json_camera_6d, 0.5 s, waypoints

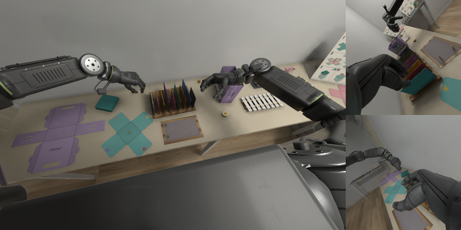R 148 -95 472, -62 79 0, -75 -58 32, 48, tips 13 9 105, 18 69 106, 3 70 105, -10 70 102, -23 73 92. L -161 -114 543, 11 36 93, -97 24 2, 12, tips 13 -27 105, 20 -52 105, 5 -52 105, -8 -34 55, -18 -33 50. Base. Head -12 60. Camera 1421, 0 -50 -87
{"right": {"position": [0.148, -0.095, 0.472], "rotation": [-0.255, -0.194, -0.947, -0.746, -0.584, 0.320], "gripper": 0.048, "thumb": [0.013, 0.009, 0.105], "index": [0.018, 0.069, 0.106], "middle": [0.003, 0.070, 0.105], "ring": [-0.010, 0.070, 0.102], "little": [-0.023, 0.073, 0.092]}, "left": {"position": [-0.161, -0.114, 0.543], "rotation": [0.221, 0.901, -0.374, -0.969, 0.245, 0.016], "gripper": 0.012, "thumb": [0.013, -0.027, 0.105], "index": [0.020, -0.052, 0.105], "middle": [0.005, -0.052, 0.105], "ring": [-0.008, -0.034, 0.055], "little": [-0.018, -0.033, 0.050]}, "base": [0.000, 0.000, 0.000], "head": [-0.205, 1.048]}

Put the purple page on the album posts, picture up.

{"right": {"position": [0.148, -0.095, 0.472], "rotation": [-0.257, -0.217, -0.942, -0.746, -0.575, 0.336], "gripper": 0.019, "thumb": [0.013, 0.022, 0.105], "index": [0.018, 0.053, 0.106], "middle": [0.003, 0.054, 0.105], "ring": [-0.010, 0.054, 0.102], "little": [-0.023, 0.056, 0.092]}, "left": {"position": [-0.060, -0.172, 0.581], "rotation": [0.229, 0.852, -0.471, -0.964, 0.266, 0.013], "gripper": 0.012, "thumb": [0.013, -0.027, 0.105], "index": [0.020, -0.052, 0.105], "middle": [0.005, -0.052, 0.106], "ring": [-0.008, -0.034, 0.055], "little": [-0.017, -0.033, 0.050]}, "base": [0.000, 0.000, 0.000], "head": [-0.206, 1.047]}
